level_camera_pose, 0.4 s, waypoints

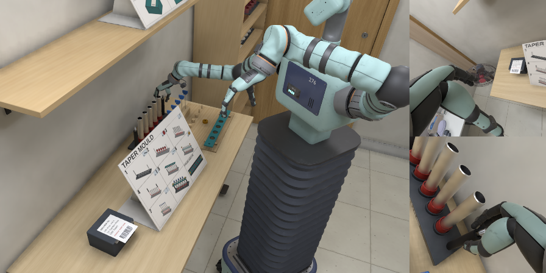R -170 966 1542, -3 100 0, -99 -3 -12, 23, tips 12 21 104, 18 57 105, 3 57 105. L 117 515 801, 0 100 0, 86 0 51, 81, tips 13 10 103, 18 -89 104, 3 -90 105. Base. Camera 1067, 3 61 79, 100 -5 0
R458742636497600500401497488023t500500500i500500500m500500500 L529629450500600500586500551081t500500500i500500500m500500500 B500500500

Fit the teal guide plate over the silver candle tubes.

R458736636498600499401498488025t500499500i500501500m500501500
